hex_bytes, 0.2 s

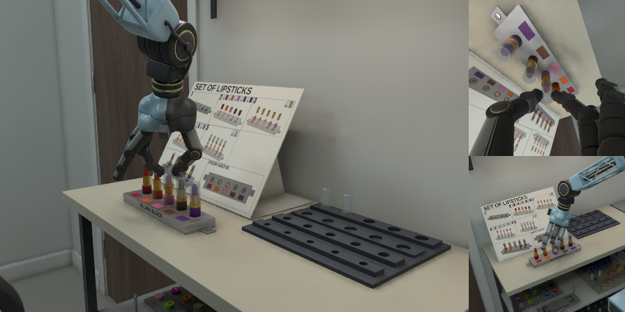R -140 226 944, -7 94 34, -100 -7 -1, 14, tips 0 -19 174, 30 99 175, 0 18 177, -30 94 177. Camera 327, 0 21 98, 100 0 0

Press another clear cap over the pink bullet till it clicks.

8387F7884800800800FFB800800800800800800800800800800800800
